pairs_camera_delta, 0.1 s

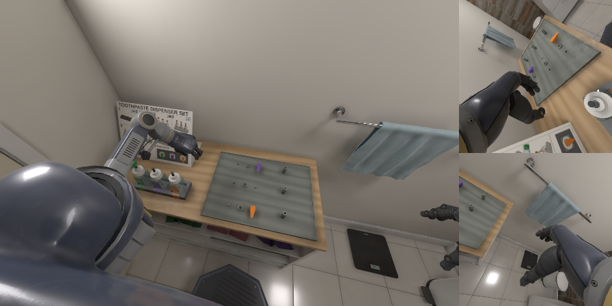R 490 199 403, 0 64 77, 36 -72 60, 96, tips 15 -12 123, 21 106 124, 4 106 125, -13 107 122, -28 104 102. L -170 9 748, 5 37 93, -98 -17 13, 37, tips 15 -21 124, 24 -73 125, 6 -73 125, -10 -40 66, -21 -39 59. Base. Head 26 50. Camera 772, 0 -64 -77

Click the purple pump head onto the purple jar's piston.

R: position x=+0 y=+0 z=+0 thumb thumb_x=+0 thumb_y=+0 thumb_z=+0 | L: position x=+60 y=+4 z=+17 rotation rx=+0.9 ry=+0.4 rz=-0.3 grip=-1 thumb thumb_x=+0 thumb_y=+0 thumb_z=+0 index index_x=+0 index_y=+0 index_z=+0 middle middle_x=+0 middle_y=+0 middle_z=+0 ring ring_x=+0 ring_y=+0 ring_z=+0 little little_x=+1 little_y=+0 little_z=-1 | base forward=+0 left=+0 turn_left=+0.0
